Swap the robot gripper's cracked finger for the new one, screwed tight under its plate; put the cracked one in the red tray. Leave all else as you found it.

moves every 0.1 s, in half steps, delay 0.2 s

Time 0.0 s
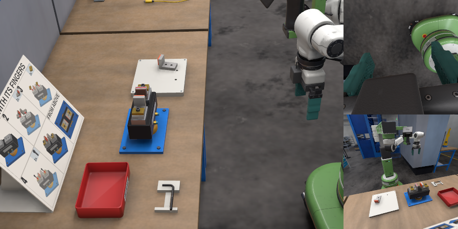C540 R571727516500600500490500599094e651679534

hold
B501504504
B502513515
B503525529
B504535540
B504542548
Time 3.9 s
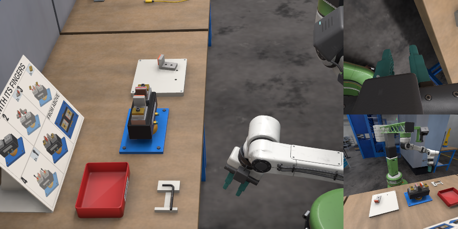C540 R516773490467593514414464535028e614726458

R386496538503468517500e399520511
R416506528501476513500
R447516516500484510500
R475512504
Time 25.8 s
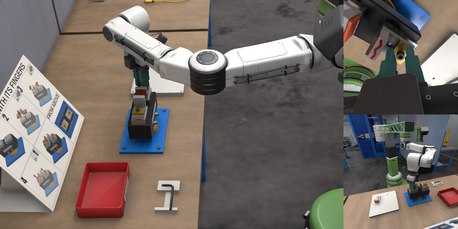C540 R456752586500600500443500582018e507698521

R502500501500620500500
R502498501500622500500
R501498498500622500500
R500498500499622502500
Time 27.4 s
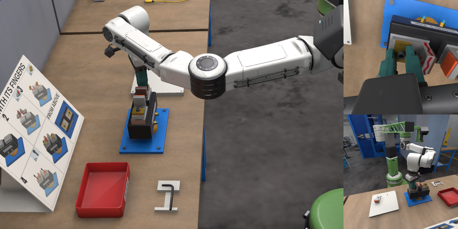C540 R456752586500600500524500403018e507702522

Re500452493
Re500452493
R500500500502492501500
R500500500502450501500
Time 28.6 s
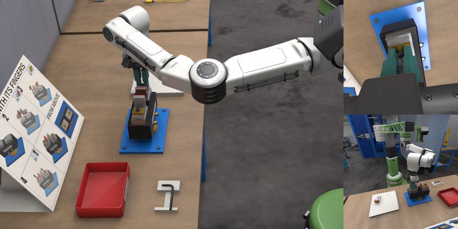C540 R456752586500600500600500497012e507706523

R498498499502378501500
R500498500500378500500
R500498500500378500500
R500498500500378500500
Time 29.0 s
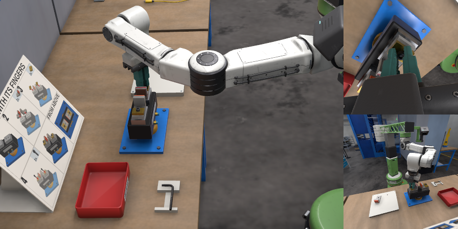C540 R456752586500600500565500576012e507699522

R500498500500378500500
R500498500500380500500
R500498500500380500500
R500498500500378500500
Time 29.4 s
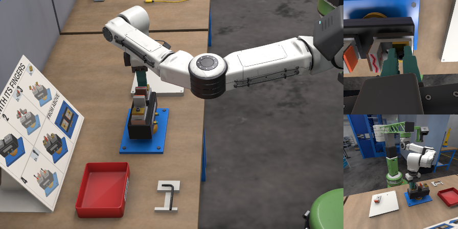C540 R456752586500600500482500598012e507701522

R500498500500378500500
R499498502500378500500
R499498502500378500500
R499498502500378500500e497434490
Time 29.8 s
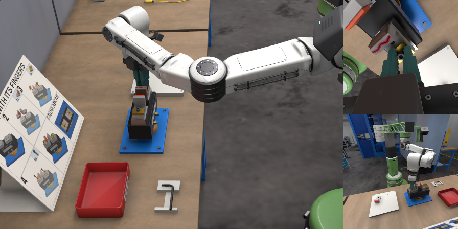C540 R456752586500600500412500548012e507704522

R499498502500386503510e498422489
R498498499500426503505
hold
R500498500500496500500
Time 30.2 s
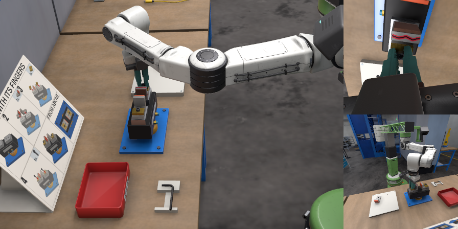C540 R456752586500600500405500468012e507697522

hold
hold
hold
hold
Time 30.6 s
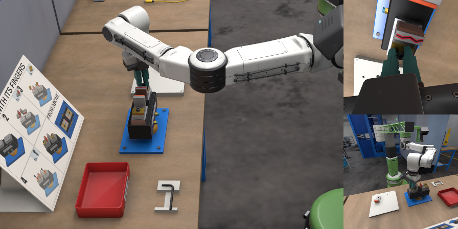C540 R456752586500600500407500463012e507697521

R500500500
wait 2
R500500500500550500500
R500500500500600500500
R500498500500620500500
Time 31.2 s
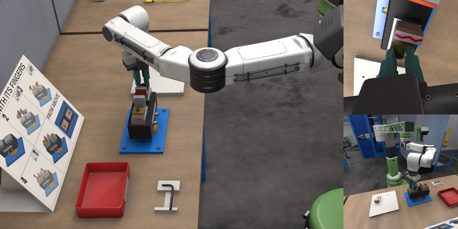C540 R456751586500600500406500466017e507697522

R500498500500620500500
R502498501500620500500
R502500501500622500500
R500500500500622500500
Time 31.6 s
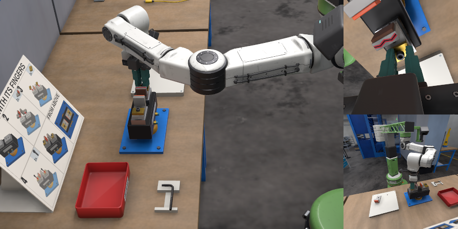C540 R456751586500600500413500550017e507698522

R500500500500622500500
R500498500500622500500
R500498500500622500500
R500500500500620500500
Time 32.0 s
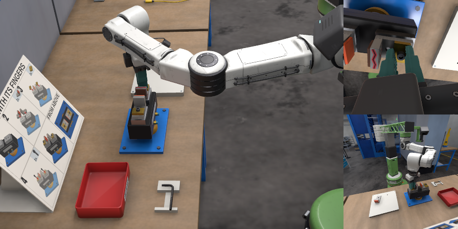C540 R456751586500600500484500599017e507699522

R500500500500620500500
R500498500500622500500
R502498501500622500500
R502500501500622500500
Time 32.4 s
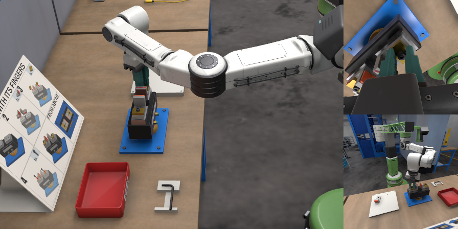C540 R456751586500600500567500575017e507700522

R500500500500622500500
R500500500500622500500
R500500500502622501500
R500500500502622501500
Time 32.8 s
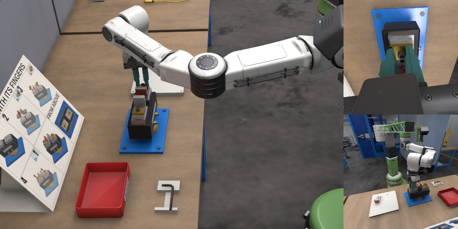C540 R456751586500600500600500495017e507701522

R501498498499620502500
R502498501499620502500
R500498500500614500483
R500500500500572500500
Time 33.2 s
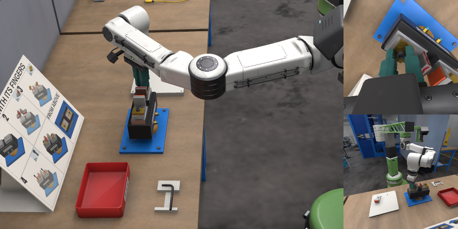C540 R456751586500600500559500419017e507702522

R500500500500528500500
hold
hold
hold
